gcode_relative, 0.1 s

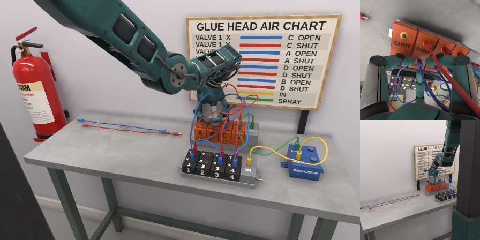R 553 -137 92, 1 -12 -99, -10 -99 12, 26, tips 0 -21 136, 18 11 136, -18 10 136. Base. Camera -189 -326 534, 80 35 -48, 37 -93 -5

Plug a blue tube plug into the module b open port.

G91 G1 X-0.6 Y0.3 Z4.4 A-0.5 B-0.5 C-3.0 S31.1
